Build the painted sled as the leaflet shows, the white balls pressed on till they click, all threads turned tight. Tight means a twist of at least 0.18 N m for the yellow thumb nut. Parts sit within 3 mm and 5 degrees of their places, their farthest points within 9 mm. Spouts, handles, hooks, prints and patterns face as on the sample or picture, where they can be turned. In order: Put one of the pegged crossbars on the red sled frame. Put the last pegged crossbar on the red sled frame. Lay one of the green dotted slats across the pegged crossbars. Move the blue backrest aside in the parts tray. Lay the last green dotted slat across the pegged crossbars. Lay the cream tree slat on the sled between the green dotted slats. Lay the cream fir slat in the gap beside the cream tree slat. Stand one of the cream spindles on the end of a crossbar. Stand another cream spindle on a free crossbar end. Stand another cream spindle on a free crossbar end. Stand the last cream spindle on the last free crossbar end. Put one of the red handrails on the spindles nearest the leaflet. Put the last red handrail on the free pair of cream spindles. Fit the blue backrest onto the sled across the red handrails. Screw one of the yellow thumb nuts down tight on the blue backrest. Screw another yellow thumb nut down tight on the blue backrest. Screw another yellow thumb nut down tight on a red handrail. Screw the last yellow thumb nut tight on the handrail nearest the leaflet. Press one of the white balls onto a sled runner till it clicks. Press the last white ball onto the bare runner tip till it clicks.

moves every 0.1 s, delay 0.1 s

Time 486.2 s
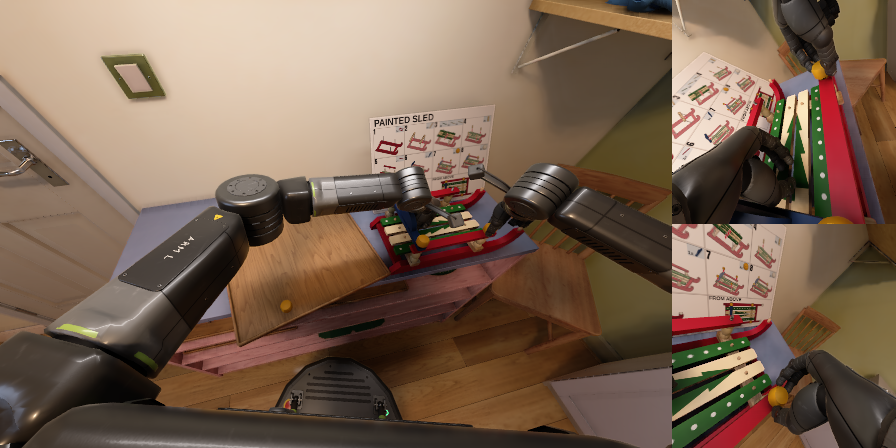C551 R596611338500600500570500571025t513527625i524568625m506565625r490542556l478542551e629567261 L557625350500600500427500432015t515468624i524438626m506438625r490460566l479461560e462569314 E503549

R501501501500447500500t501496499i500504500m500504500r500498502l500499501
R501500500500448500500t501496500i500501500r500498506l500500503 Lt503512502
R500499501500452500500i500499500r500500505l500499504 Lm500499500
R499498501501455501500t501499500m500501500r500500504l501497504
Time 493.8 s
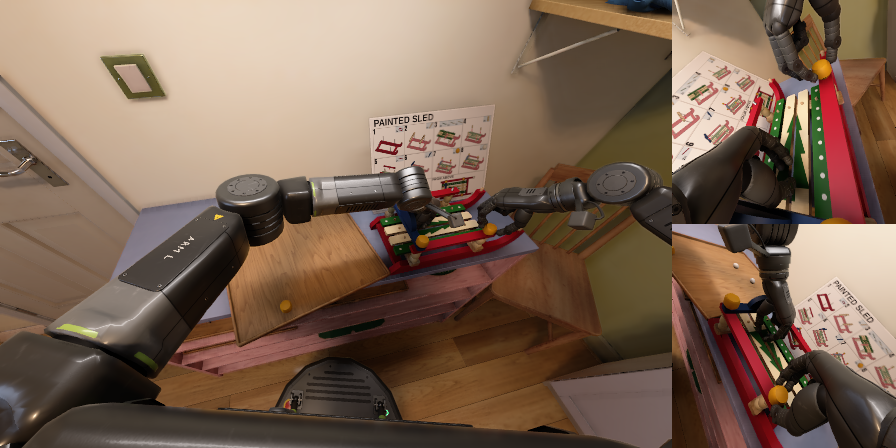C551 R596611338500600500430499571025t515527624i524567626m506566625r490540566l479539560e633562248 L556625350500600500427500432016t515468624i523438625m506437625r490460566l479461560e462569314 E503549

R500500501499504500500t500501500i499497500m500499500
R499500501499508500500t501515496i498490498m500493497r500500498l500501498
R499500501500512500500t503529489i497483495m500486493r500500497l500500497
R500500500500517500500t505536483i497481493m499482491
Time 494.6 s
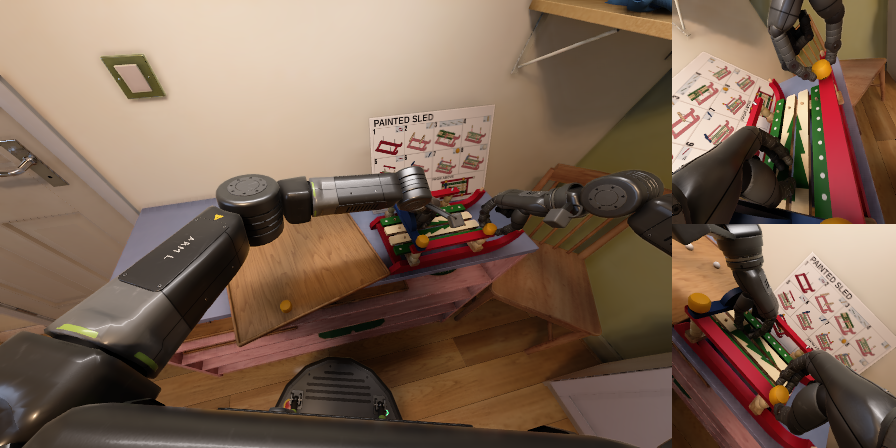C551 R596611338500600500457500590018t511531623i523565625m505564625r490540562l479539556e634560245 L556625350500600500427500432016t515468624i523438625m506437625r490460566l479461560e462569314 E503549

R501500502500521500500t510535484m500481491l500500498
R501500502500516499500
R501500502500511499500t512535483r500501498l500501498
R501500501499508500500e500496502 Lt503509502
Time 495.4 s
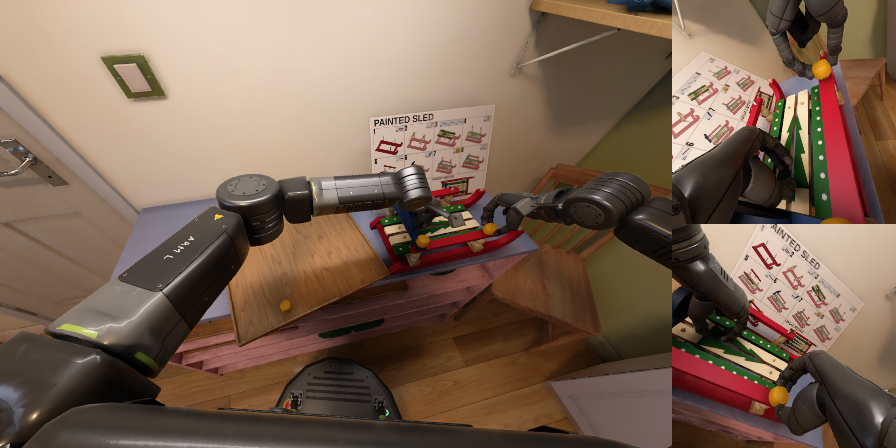C551 R596611338499600500494500600018t510531623i524564625m507564625r490541557l479541552e634559244 L557625350500600500427500432016t515468624i523438625m506437625r490460566l479461560e462569314 E503549

R501500502499508499500t514536483m500483492r500502499
R499500501500499500500
hold
hold
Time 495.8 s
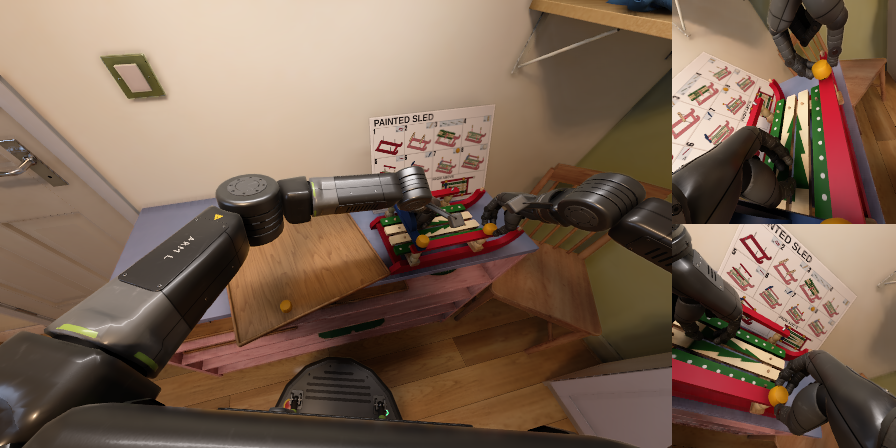C551 R596611338500600501500499600017t511531623i525564625m505562624r490543556l478541551e634559245 L557625350500600500427500432016t515468624i523438625m506438625r490460566l479461560e462569314 E503549

R499500502t514536482
hold
Rt511528489i497485495m500488495
Rt504510498i499495499m500496499 Lm501499501
R499499502t500499500i500501500m500501500
R499498501t500499500i500501500m500501500
Rt501499500i500502500m500502500
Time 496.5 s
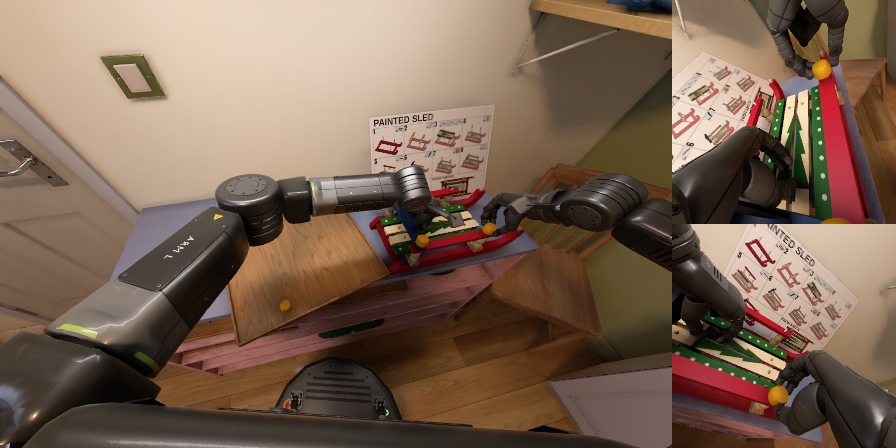C551 R596611338500600501498499600020t511529624i525565626m505563625r490543556l478541551e634559245 L556625350500600500427500432016t515468624i524438625m507438625r490460566l479461560e462569314 E503549

Rt501499500i500502500m500502500
Rt501494500i499506500m500506500r500499501l500499501
Rt503492500i499506500m501509500r500499502l501498503 Lm500498500
Ri499504500m501506500r500498506l500498505
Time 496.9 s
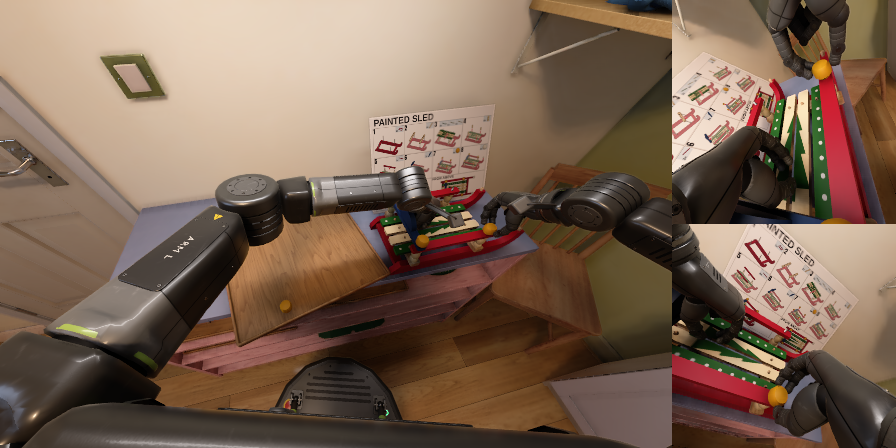C551 R596611338500600501498499600026t511527624i525568626m504566625r490543556l478541551e634559244 L556625350500600500427500432016t515468624i524438625m507438625r490460566l479461560e462569314 E503549

Rt503498500r500499504l500499503
R499500502499494500500t501502501i500498500m501498500r500499506l500500502 Lm499498501
R497501504499483500500r500499505l501500502
R497501504499473499500t501502500 Lt502509503m499499501
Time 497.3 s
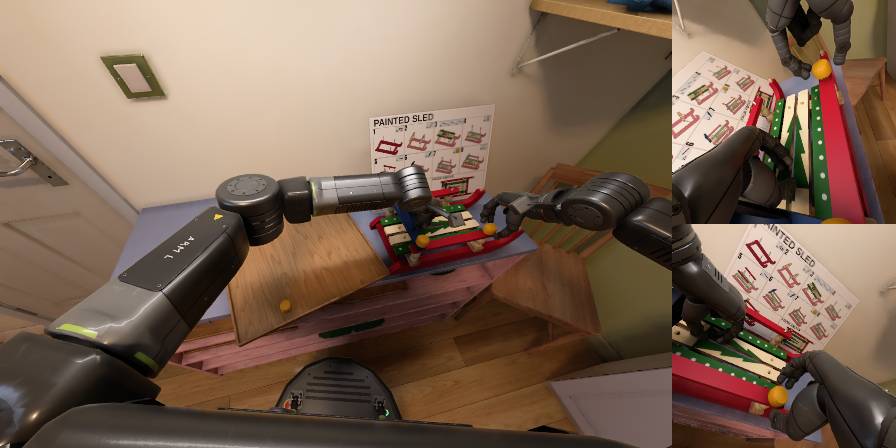C551 R596611338500600500495500600036t514521624i524572626m506572625r490541561l478539555e634559245 L556625350500600500427500432016t515468624i523438625m507437625r490460566l479461560e462569314 E503549

R498500502500466499500
R499500502500462500500r500500501l500500502
R500500502500461500500
R499500502500469501500l500500502 Lt502510502
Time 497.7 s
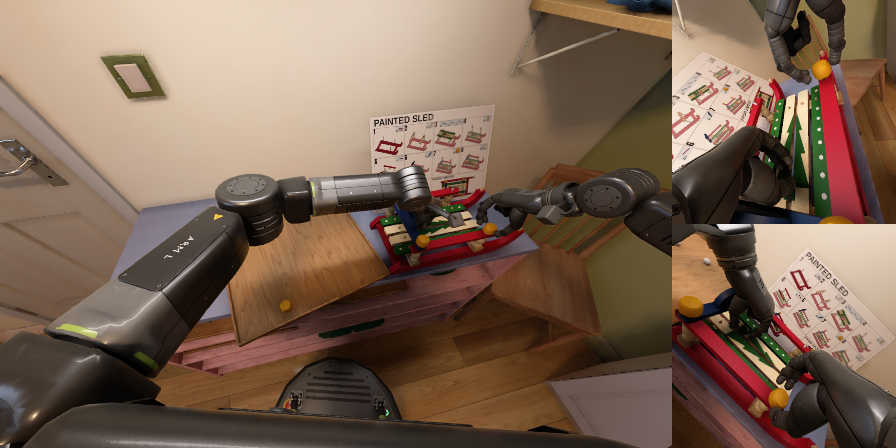C551 R595611339501600500452501588032t515523624i524570626m506570625r490540566l479539558e634559246 L556625350500600500427500432015t515467625i523438625m506436626r490460566l479461560e462569314 E503549

R499500501500484501500 Lm501500500
R499500501500495500500 Lt502511501
Rt499501500 L496517499m501501500
hold
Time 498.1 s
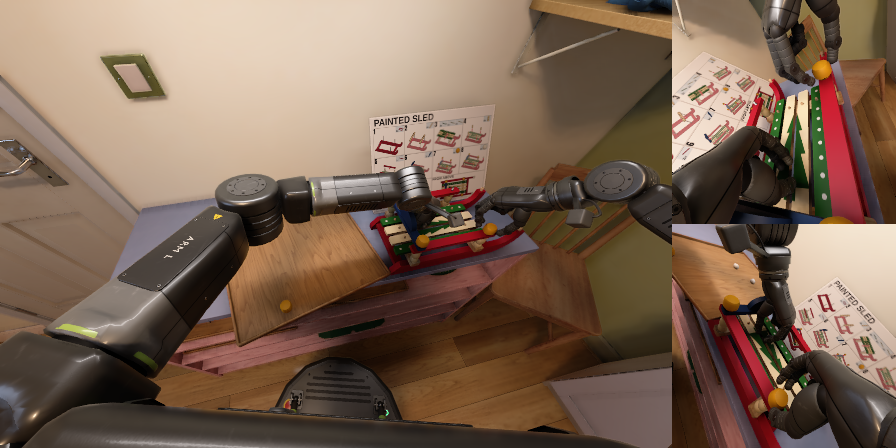C551 R595611339500600500430500571033t516523624i524570626m506570625r490540566l479539559e633561249 L556625350500600500427500432015t515467625i523438625m506437626r490460566l479461560e462569314 E503549

Rt499502500i499496500m500498500
R499500501t500504500i499494500m500495500
Rt500501500i500494500
Rt500499500i500494500m500495500
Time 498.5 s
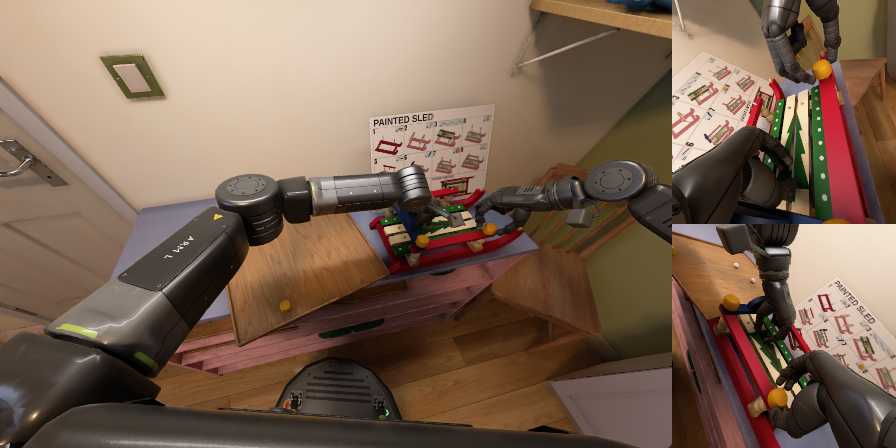C551 R595611339500600500430500571029t515524624i524567626m506568625r490540566l479539559e633561249 L556625350500600500427500432016t515469624i523438625m507438625r490460566l479461560e462569314 E503549

R499500501500501500500i500494500m500495500
R499500501500502500500i500494500m500495500 Li501499500
R500500500499503500500i500499499m500495500
R500500500499507499500i500500499m500495500 Lm499499500
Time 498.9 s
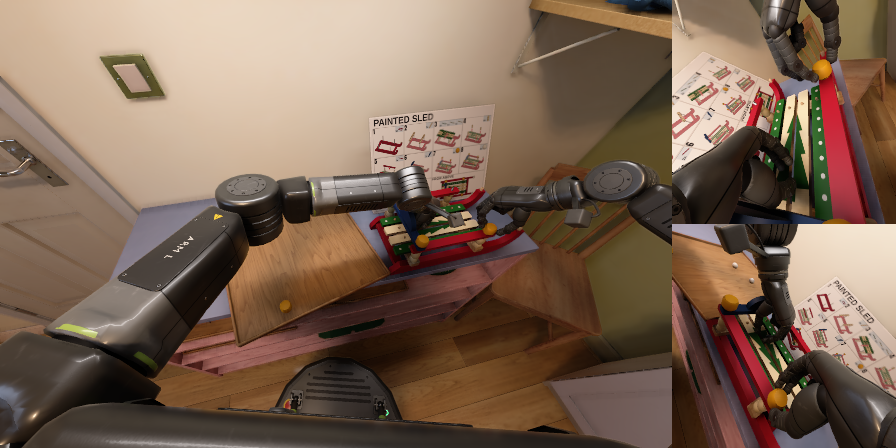C551 R595611339500600500430500572025t515522624i524562626m506562625r490540566l479539559e633561249 L556625350500600500427500432016t515469624i524438625m507438625r490460566l479461560e462569313 E503549

R500500500500512499500t501507499i499494498m500497499 Lt502509502
R500500500500517500500t502522494i498486496m500491495r500500498l500500498 Li499500500m499499501
R500501500500520500500t504535487i497480493m499484491r500500497
R500500500500522500500t505539485i496479492m499481490l501500497
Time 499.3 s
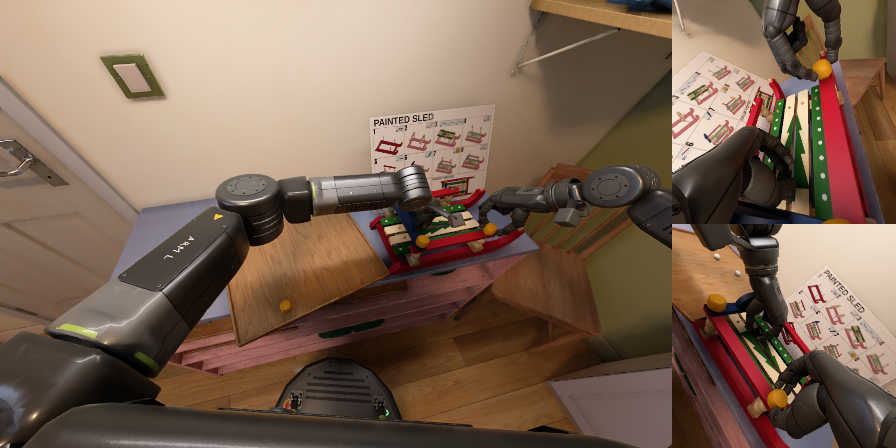C551 R595611339500600500443500582022t514524624i524560625m506561626r490540566l479539559e633560247 L556625350500600500427500432016t515468624i524437625m506437625r490460566l479461560e462569313 E503549

R500500500500522500500t506538485m498481490r500500497
R500500500500522500500t508537485m498480490r500500497l501501497 Lm501499501
R500500500499522499500t511538484 Lt502509502
R501500501499522499500i495481491r500500497l500500498
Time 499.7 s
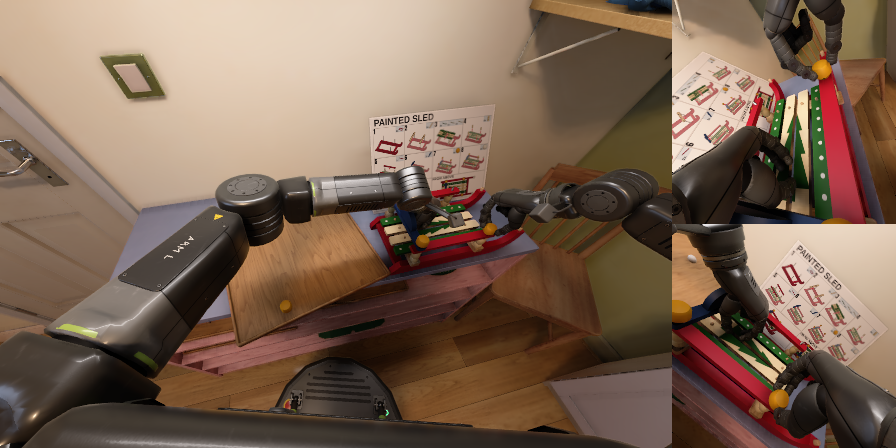C551 R595611339499600500470500595017t509526623i525557625m504560625r490540562l479539556e634559245 L556625350500600500427500432016t515468624i523438625m506438625r490460566l479461560e462569313 E503549

R500500501499521500500t514536485m498479489r500500497l500500498
R500500501500517500500t516537485m496479489l500500498
R502500500500512499500t518537484r500501498l500501498
R502500500499509499500t519538484m503482491
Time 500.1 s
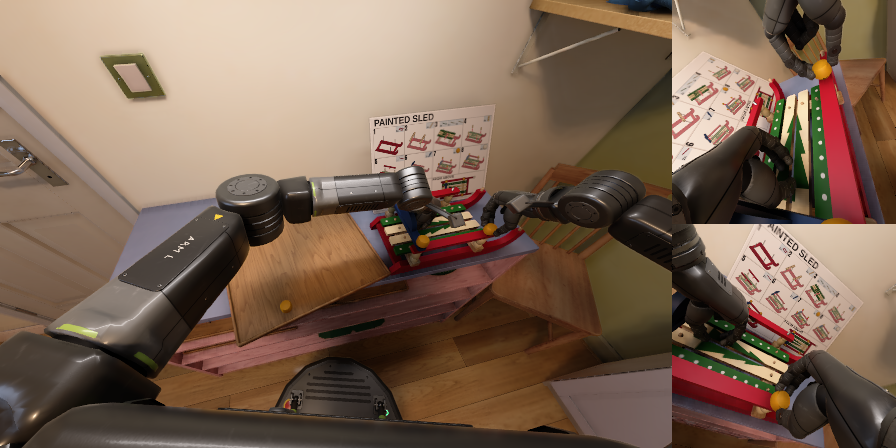C551 R594611339499600500498500600018t506526623i521557625m502560625r490540559l479540553e634560246 L557625350500600500427500432016t515468624i524438625m506438625r490460566l479461560e462569313 E503549

R499500501500497500500m498480489r499501498l500501499
hold
Rt520539483m496479489r499501499l500501499 Li500500501
R498500500499500500500 Lt502508503
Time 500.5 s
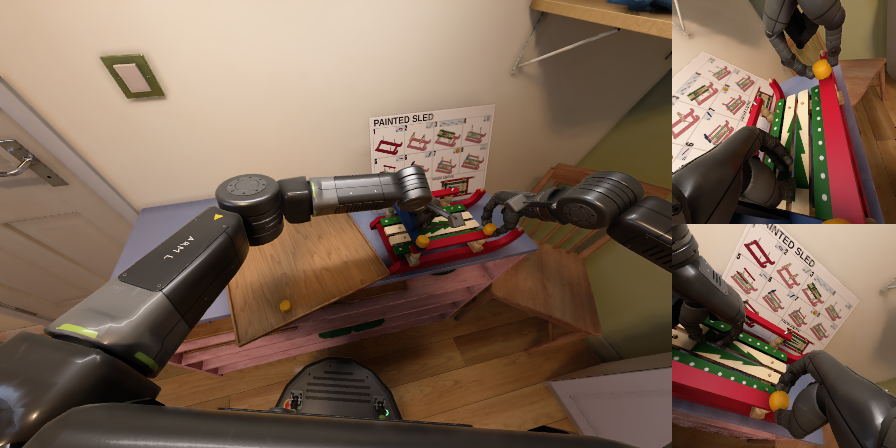C551 R595611339499600501498499600019t508525624i522557625m509561625r490541557l478541552e634560246 L556625350500600500427500432016t515468624i524438625m506438625r490460566l479461560e462569314 E503549

hold
Rt511521494i500489496m504489495 L496516499i501500500
R500499501t499500500i501499500m505500500 Lt502509502
Rt499499500i501501500m504503501 Lt501510501i500500499
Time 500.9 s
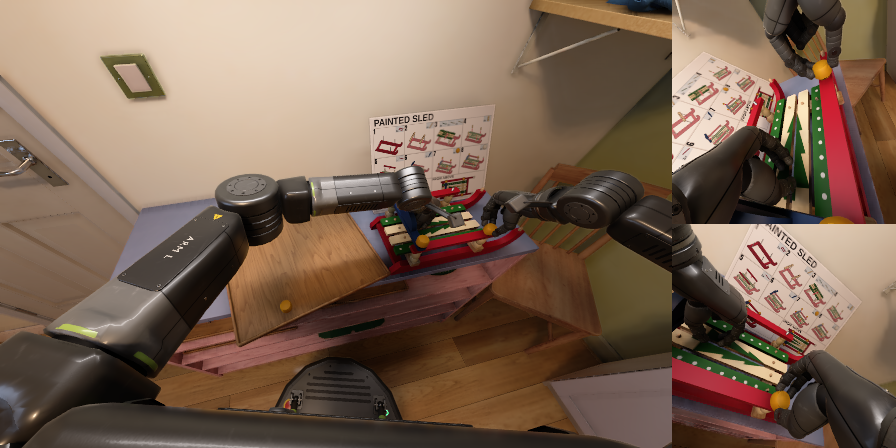C551 R595611339499600500497500600018t508525624i521558625m501559625r490542556l478542551e634560246 L556625350500600500427500432015t515467625i524438626m506437626r490460566l479461560e462569314 E503549

R498498501t499499500i499501500m501502500
Rt500498500i499502500m501502500
R499498501t501498500i499502500m501503500 Lt501510502m500499500
Rt504494500i500511499m501509499r500500503l500500502
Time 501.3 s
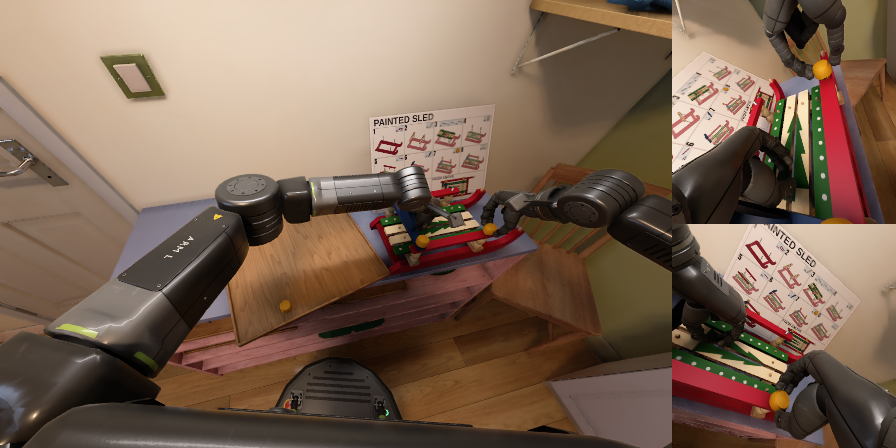C551 R594611339499600500498500600024t507523624i522561626m505563626r490542556l478542551e634560246 L556625350500600500427500432016t515468624i524438625m506438625r490460566l479461560e462569314 E503549

Rt505496500i501513499m502511499r500499504l501498505
Rt506499501i502510500m501507500r500499507l500499503
Rt504502500i502503500m500502500l501498505 L496515499
Rr500500504l500499504 L498512500
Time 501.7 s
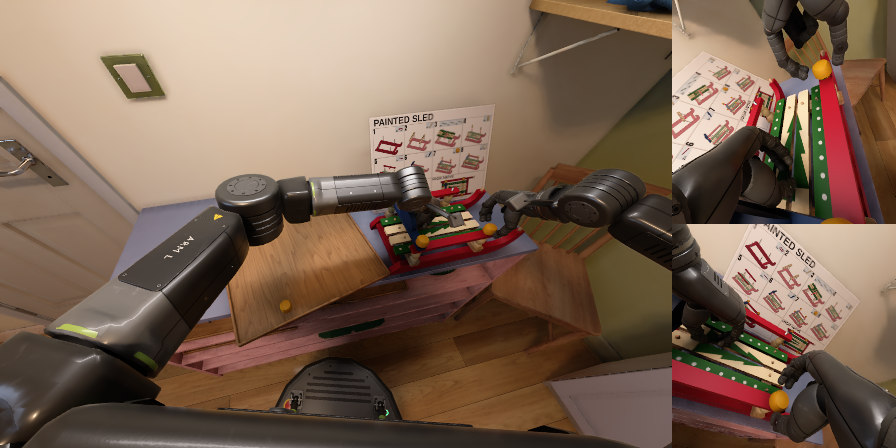C551 R594610339499600500498500600039t512519624i522572625m507573625r490541561l478540555e634560246 L556625350500600500427500432016t515468624i524438625m506437625r490460566l479461560e462569314 E503549

Rt502502500m500499500 L499508502
Rr500500502 L501503503
Rl501500501 L501498503
L501493501m500501500
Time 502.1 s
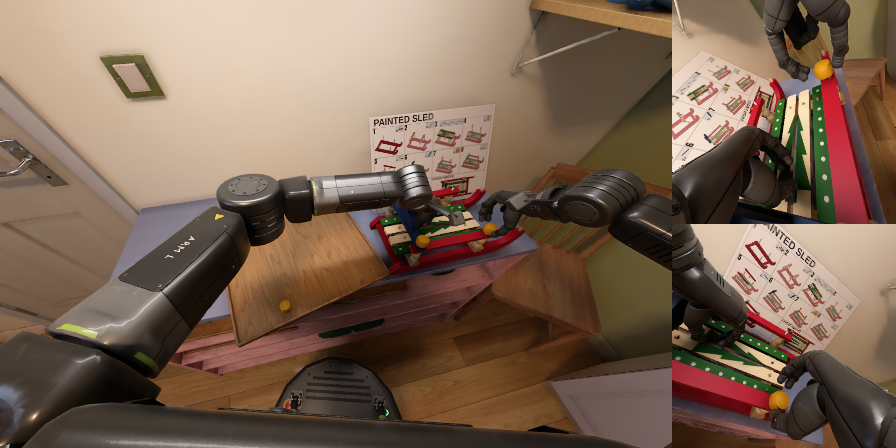C551 R594610339499600500498500600036t515521624i524572625m506572625r490540565l478539559e633560245 L557625350499600499427499432019t516471625i524438625m506437625r490460566l479461560e463568313 E503549

L500489500t500503500
Rt500501500 L499491499t499495499
Lt499492498
L499499499
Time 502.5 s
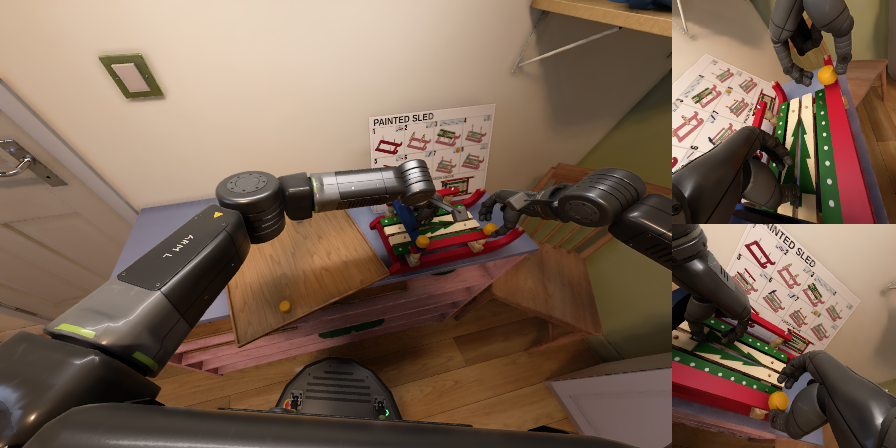C551 R594610339499600500498500600036t515521624i524572625m506572625r490540566l479539559e633560245 L557622350500600500427500432024t516476626i524438625m506438625r490460566l479461560e462567313 E503549

Lt500496499
Lt500498500
L499499499
hold
hold
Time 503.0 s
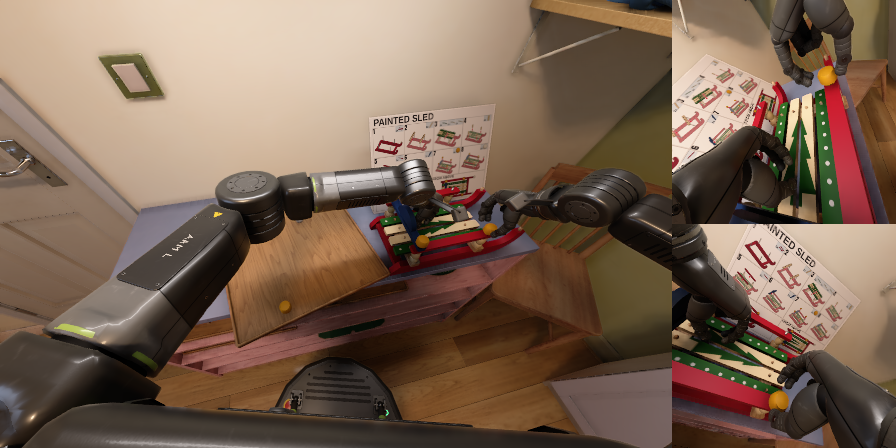C551 R594610339499600500498500600036t515521624i524572625m506572625r490540566l479539559e633560245 L557622350500600500427500432016t515469625i524438625m506438625r490460566l479461560e462567313 E503549

Re499508499
Re499513498
Re498515499
Re498514499
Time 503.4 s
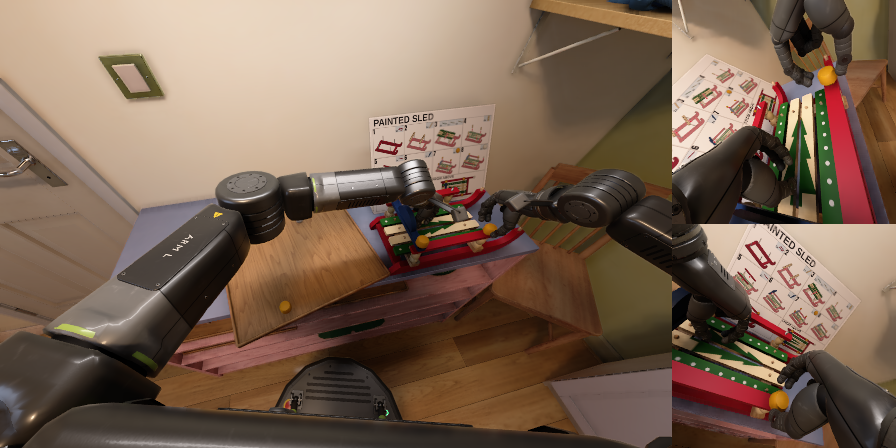C551 R594610339499600500498500600036t515521624i524572625m506572625r490540566l479539559e633562245 L557622350500600500427500432016t515469625i524438625m506438625r490460566l479461560e462567313 E503549

Re498514498
Re497516499
Re496519499
Re495521500
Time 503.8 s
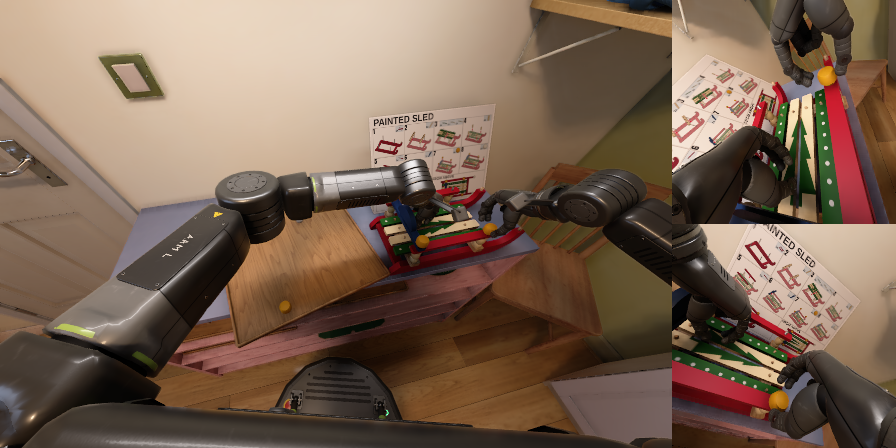C551 R594610339499600500498500600036t515521624i524572625m506572625r490540566l479539559e632569245 L557622350500600500427500432016t515469625i524438625m506438625r490460566l479461560e462567313 E503549

Re493523501
Re492524501
hold
hold
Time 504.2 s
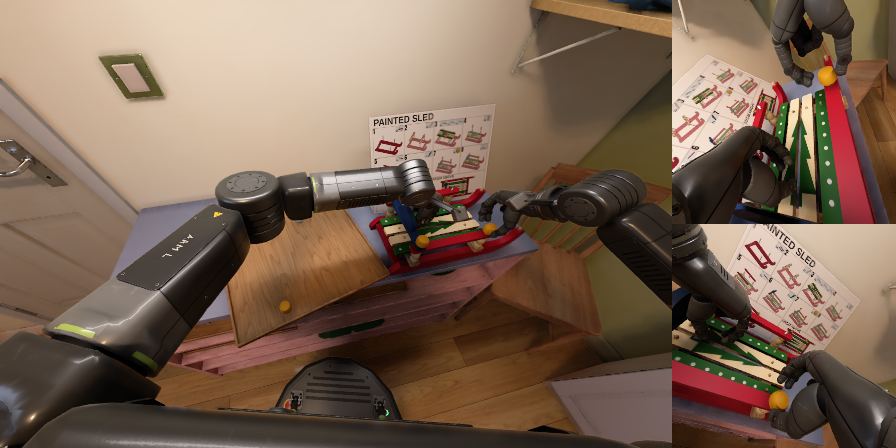C551 R594610339499600500498500600036t515521624i524572625m506572625r490540566l479539559e629578245 L557622351500600500427500432016t515469625i524438625m506438625r490460566l479461560e462567313 E503549

hold
L499497499
Rt500503500m500499500 L499487499
Rt500508499i500497500m500497499r500500499l500500499 L498473499
Rt500502500i500499500m500499500r501500500l500500501 L494459499
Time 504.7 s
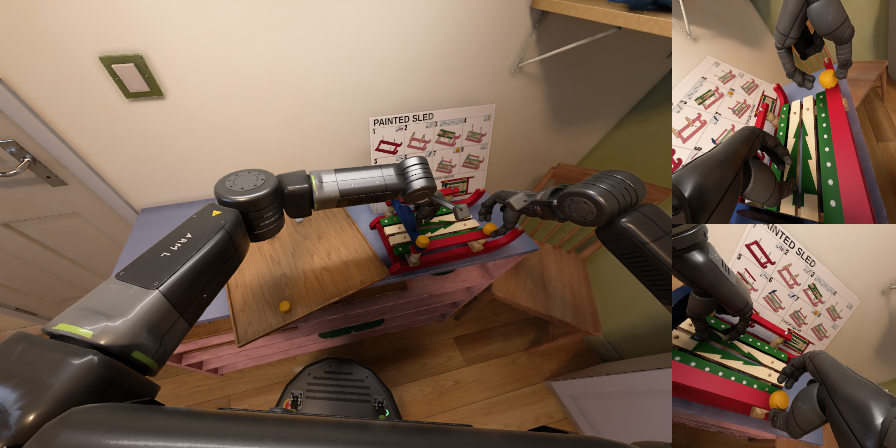C551 R594610339499600500498500600035t515522624i524572625m506572625r490540566l479539559e629579245 L557619350500600500427500432016t515469625i524438625m506438625r490460566l479461560e462566313 E503549

R499497499t500499500 L488448500e489472506
R498488499t500498500r500500501l500500501 L475443500500501500500e478468508
R496476499 L462445499500502500500e466470508
R488465499500498500500 L449454499500502500500
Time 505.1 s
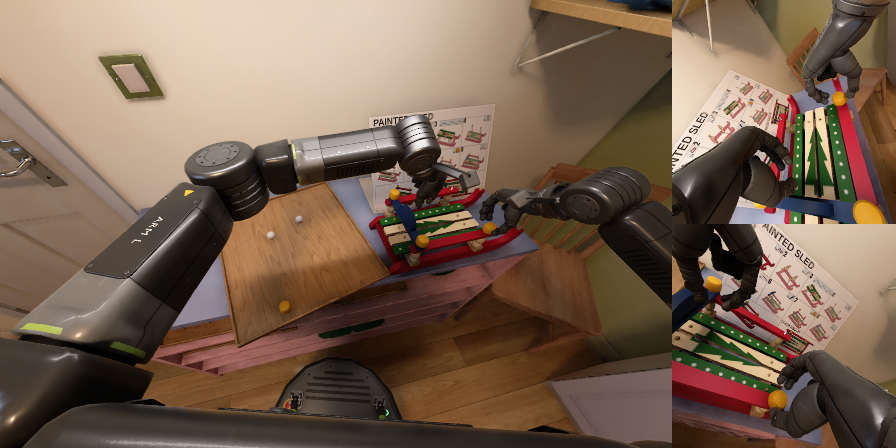C551 R594608338499600500498500600033t515523624i524571625m506571625r490540566l479539560e629579246 L550598351500600500426500432016t515469625i524438625m506438625r490460566l479461560e456556316 E503549

R478459498500495500500 L440464500499502500500
R460466496500492500500 L434475500499502500500
R445479495500490500500 L431482500499503500500e440495494
R437493495500489500500 L430486499500503501500e440496489
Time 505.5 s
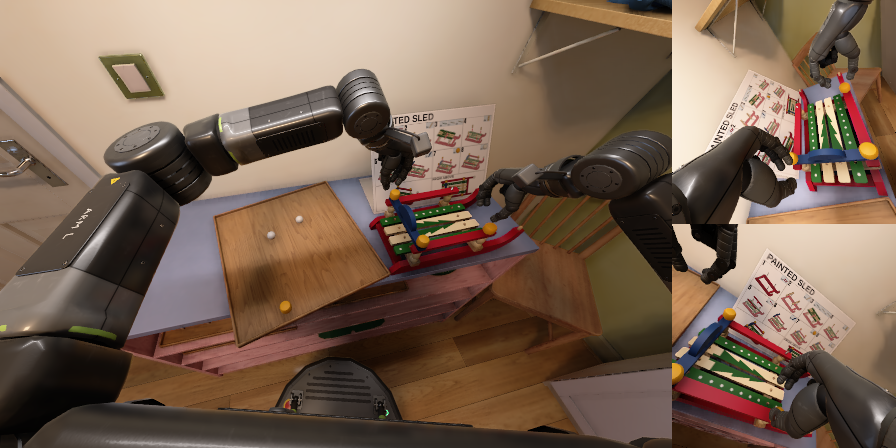C551 R582594338499600500490500599033t515523624i524571625m506571625r490540566l479539560e627578254 L526585351500600500424500435016t515469625i524438625m506438625r490460566l479461560e434550317 E503549

R435502494500488500500 L430486499500503501500e441498484
R435507493500487500500 L430487499e444499480
R435510491500486500500 L430487500499502500500e446500476
R435511489500485500500 L430487500499503500500e448501472
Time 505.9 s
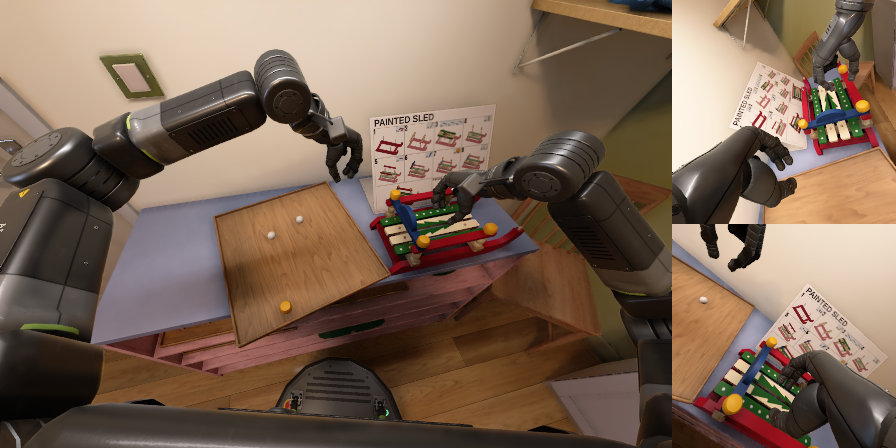C551 R556595335499600500472500596033t515523624i524571625m506571625r490540566l479539560e618585268 L497579350500600501422500437016t515469625i524438625m506438625r490460566l479461560e409549310 E503549

R436511487500485500500 L431486499499503500500
R437511485500485500500 L431486499500503500500
R438511482500485500500 L431486499500503500500
R439511479500485500500 L432487500499503501500
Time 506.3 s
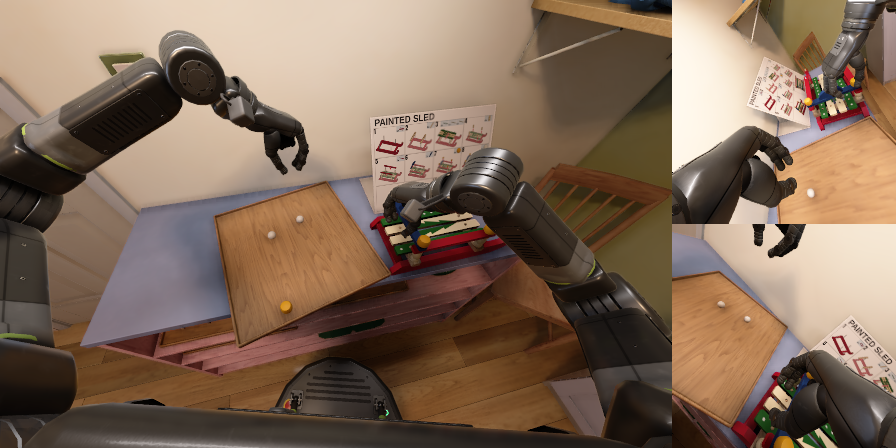C551 R530600329500600499452500588033t515523624i524571625m506571625r490540566l479539560e605592280 L469574350500600501419501441016t515469625i524438625m506438625r490460566l479461560e389549297 E503549

R440511476500486500500 L432486500499502501500
R442511473500486500500 L433486500500502500500e474497468
R443511471500486500500 L432486499500502500500
R444510469500486501500 L433486499500502501500
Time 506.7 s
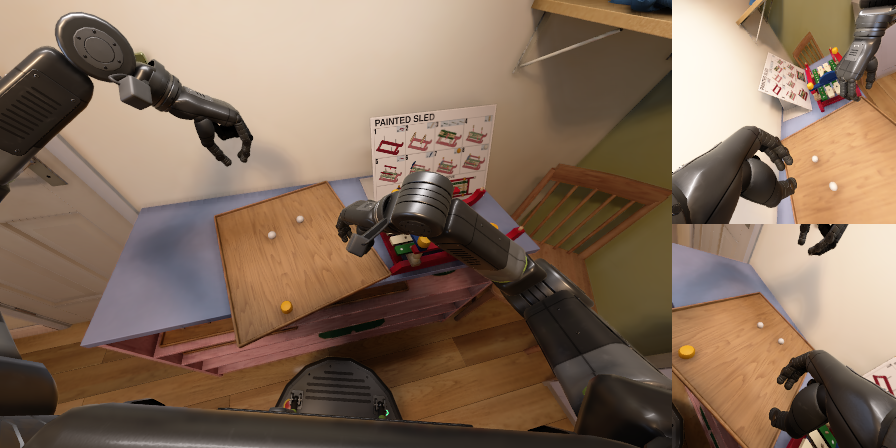C551 R505605319501600499435501576033t515523624i524571625m506571625r490540566l479539560e589597289 L440568350501600500418501443016t515469625i524438625m506438625r490460566l479461560e377550284 E503549

R445511468500487501500 L434486500500502501500
R446514468500487501500 L440487500500502501500
R448517469500488500500 L448488499
R453523471500490500500 L460491499500501500500
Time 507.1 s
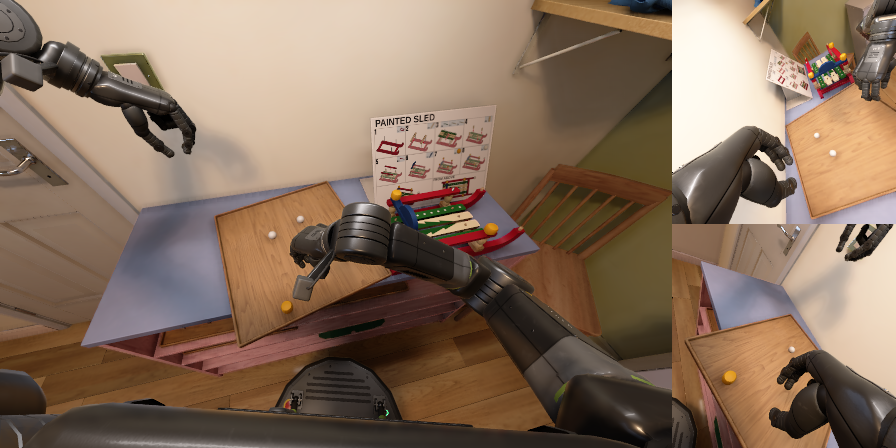C551 R482611307501600500422501562033t515523624i524571625m506571625r490540566l479539560e572601293 L414563351500600500416500446016t515469625i524438625m506438625r490460566l479461560e372549275 E503549

R460527475500492501500 L472493499500501500500
R475530484500494501500 L487496499
R489528492 L497497500
R498521497 L502498500
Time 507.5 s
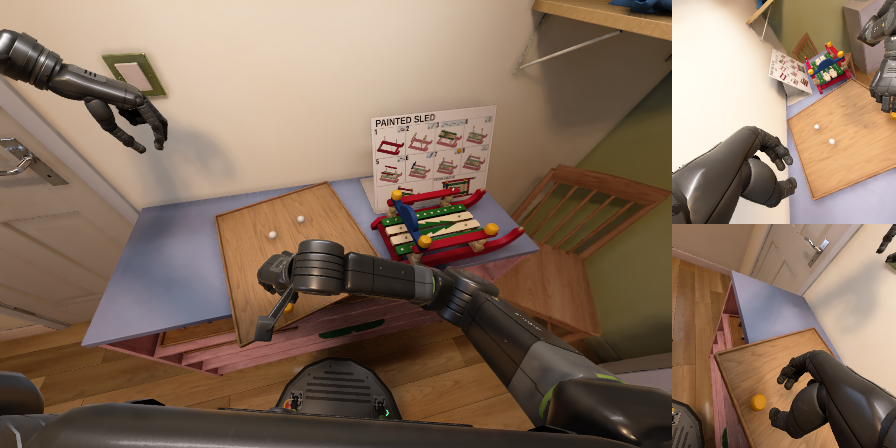C551 R468623298501600500416501554033t515523624i524571625m506571625r490540566l479539560e560607291 L404561350501600500416501447016t515469625i524438625m506438625r490460566l479461560e371549273 E503549

R500513499
R500506500
R501503500
hold
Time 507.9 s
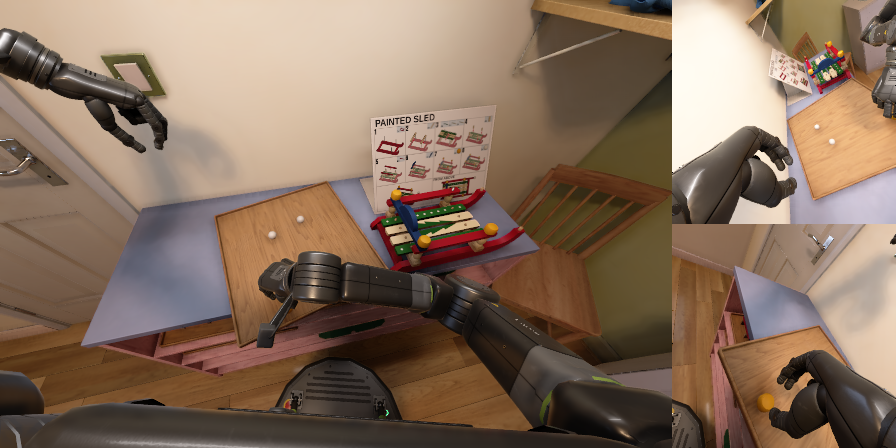C551 R467628298501600499416501554033t515523624i524571625m506571625r490540566l479539560e561609288 L404561351500600500415500447016t515469625i524438625m506438625r490460566l479461560e371549274 E503549

hold
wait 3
R502498498 L503499499
L504499499
hold
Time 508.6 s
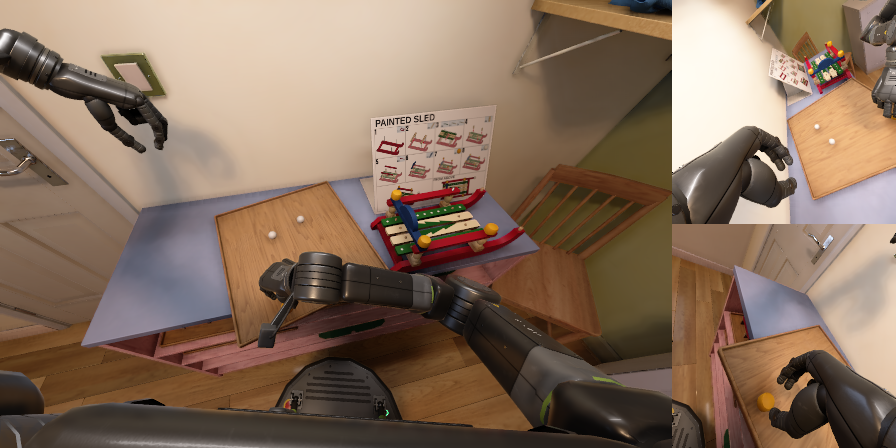C551 R467628298500600499416501554033t515523624i524571625m506571625r490540566l479539560e561609288 L404561351500600500416500446016t515469625i524438625m506438625r490460566l479461560e371549274 E503549

hold
hold
R501504499
R502509499500499500500
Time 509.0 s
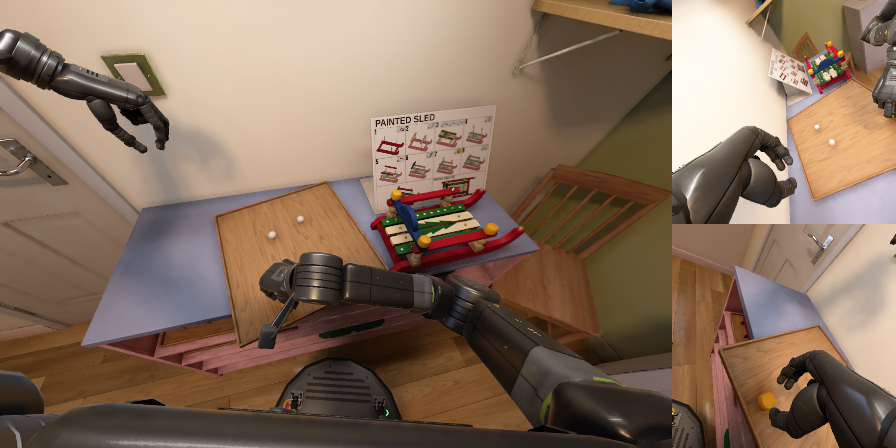C551 R468628297500600499416501554033t515523624i524571625m506571625r490540566l479539560e561609288 L404561351500600500416500446016t515469625i524438625m506438625r490460566l479461560e371549274 E503549

R502512500
R501513500 L501498499
R501514499
R501514499
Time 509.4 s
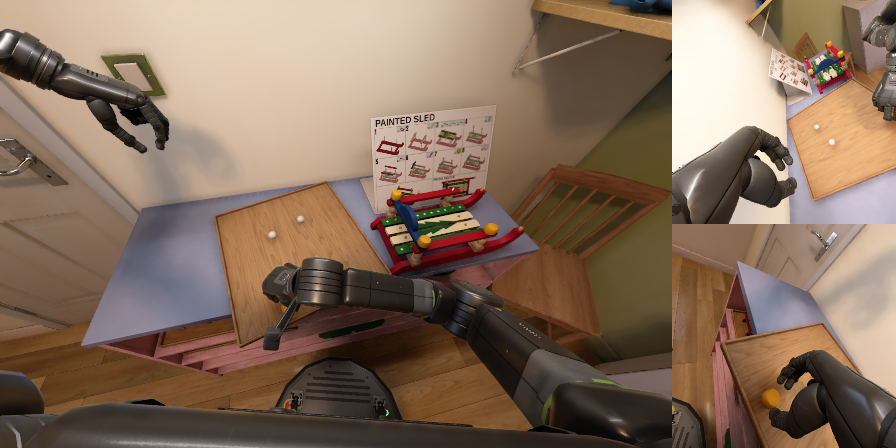C551 R468633298501600499415501553033t515523624i524571625m506571625r490540566l479539560e563611286 L404561351500600500416500446016t515469625i524438625m506438625r490460566l479461560e371549274 E503549

R501511499
R501508499
R501504499
hold
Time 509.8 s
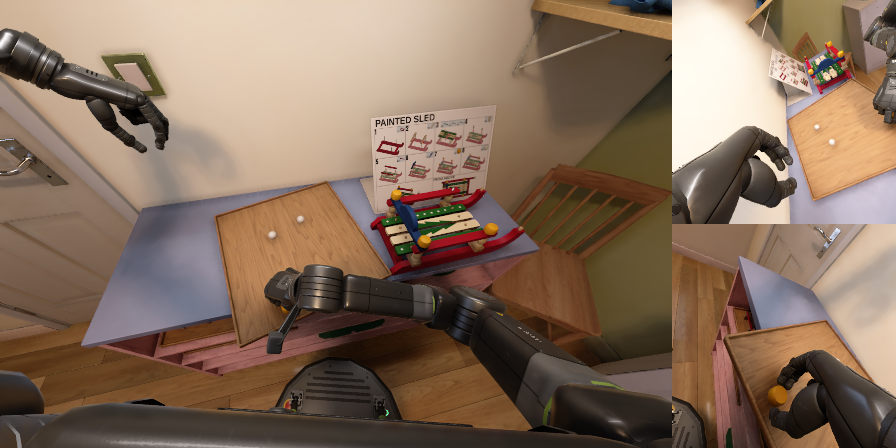C551 R468638297501600499415501553033t515523624i524571625m506571625r490540566l479539560e564613284 L404561351500600500416500446016t515469625i524438625m506438625r490460566l479461560e371549274 E503549

hold
R501500500t500503500i500498500m500498500
Rt500505500i500496500m500495500
hold
Rt500504500i500496500m500495500
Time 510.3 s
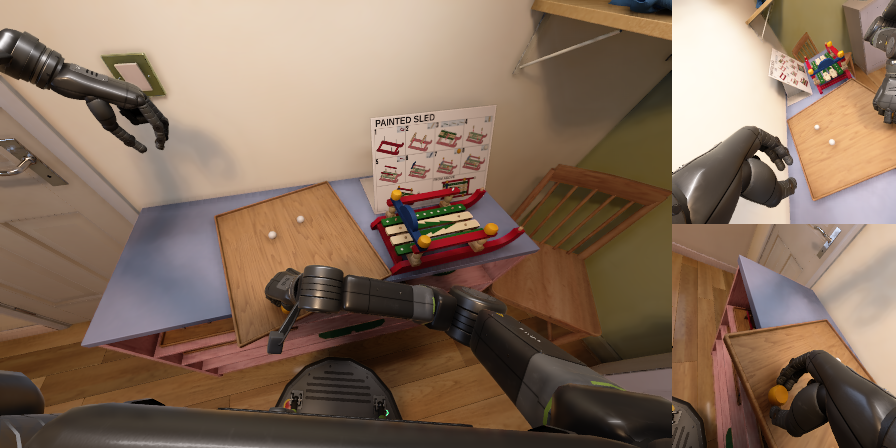C551 R468638298501600499415501553027t515526624i524568625m506568625r490540566l479539560e564613284 L404561351500600500416500446016t515469625i524438625m506438625r490460566l479461560e371549274 E503549

R500498499t500504500i500496500m500495500
Rt500499500i500501500m500495500
Rt500502500i500499500m500499500
Rt500507498i500498499m500499499r500500499l500500499
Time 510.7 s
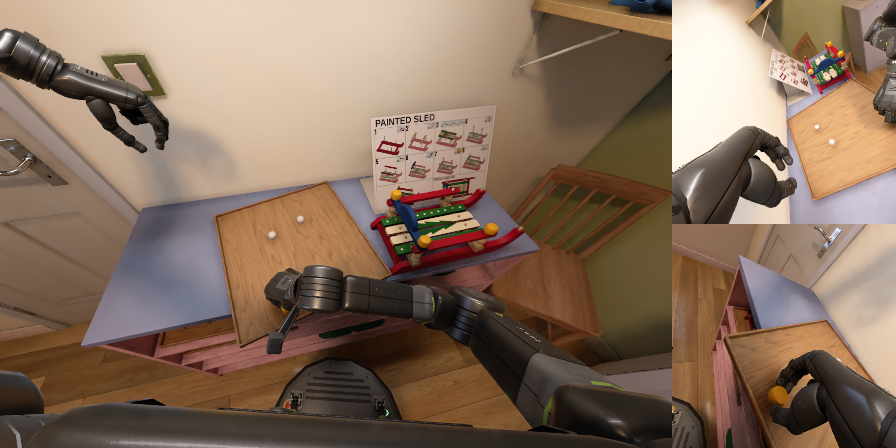C551 R468638297501600499415501553024t515526625i524567625m507564626r490540566l479539560e564613284 L404561351500600500416500446016t515469625i524438625m506438625r490460566l479461560e371549274 E503549

Rt501511497i500496499m500499498r500500497l501500497
Rt500506499i500498500m500498499
R501500500t500505499i499497500m500497499r500500497
Rt500506499i499496499m499496499r500500497l500500497
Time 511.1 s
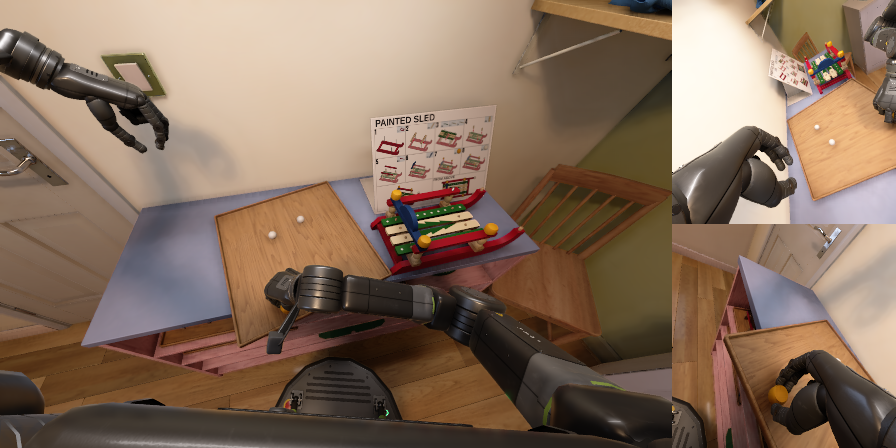C551 R468638297501600499415501553023t515529624i524567625m507565625r490540563l479539557e564613284 L404561351500600500416500446016t515469625i524438625m506438625r490460566l479461560e371549274 E503549

hold
Rt501508498i499495499m500495499r500500497
Rt501509498r500500497l501501498
Rl501501498
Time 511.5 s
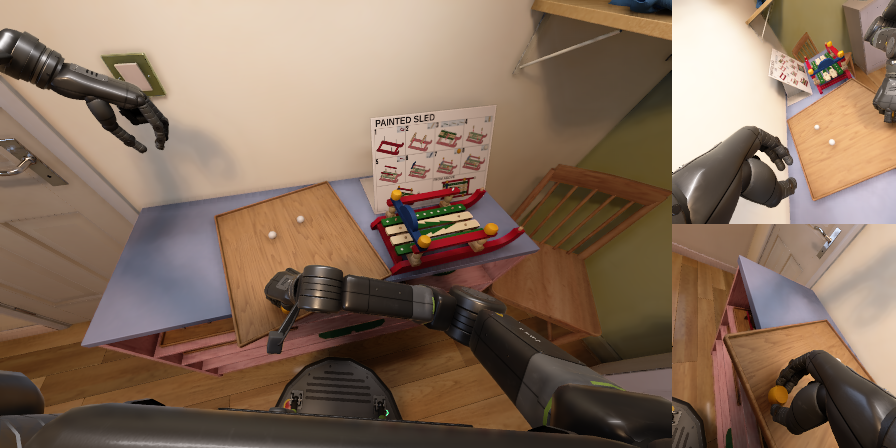C551 R468638298501600499415501553022t515528624i523566625m506564625r490540560l479539555e564613284 L404561351500600500416500446016t515469625i524438625m506438625r490460566l479461560e371549274 E503549

R502498499m500496498r500501497l500501498 L503499499
R504490501t500510498l500501498 L512502499e499497499
R508479505 L524505499
R519471512r499501499l500501499 L537507499500499500500
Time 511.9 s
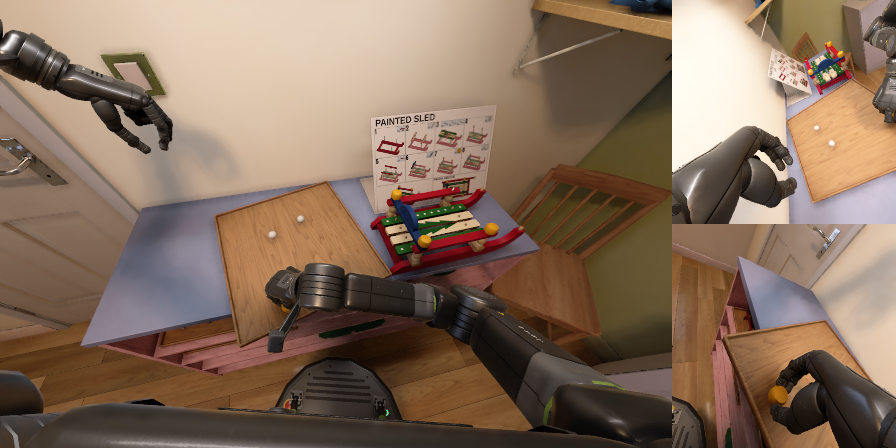C551 R469636298501600499415501553022t515528624i523566626m507564625r490541557l479541552e565612284 L407562350500600500416500446016t515469625i524438625m506438625r490460566l479461560e371548273 E503549

R532468520i500495498m499495498 L549510499500498500500
R542470527r500501499e535478511 L558513499500498500500
R548471531t501511497i499494498r500502499 L564515499500498500500
R551472534 L566515499500498500500
